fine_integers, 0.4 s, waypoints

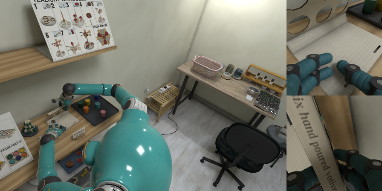R 520 -393 912, 37 -23 -90, 67 -61 43, 0, tips 0 -5 144, 12 6 145, -12 4 146. L 504 -290 824, 25 -83 -50, -96 -29 0, 5, tips 0 12 145, 12 -11 147, -12 -9 146. Base. Camera -23 463 1807, 2 -80 -60, -97 -16 17
51997,-39293,91248,24988,11338,3461,0,0,-530,14449,1152,633,14533,-1151,375,14585,50384,-29044,82428,18448,-13743,10722,511,0,1222,14548,1152,-1075,14655,-1152,-922,14574,0,0,0

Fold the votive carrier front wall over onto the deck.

49220,-38052,90165,22895,10405,5424,0,0,409,14011,1151,-345,14063,-1151,-328,14254,50233,-28998,81456,18550,-13759,10527,963,0,1221,14589,1152,-1064,14708,-1152,-1754,14981,-5,-24,-1
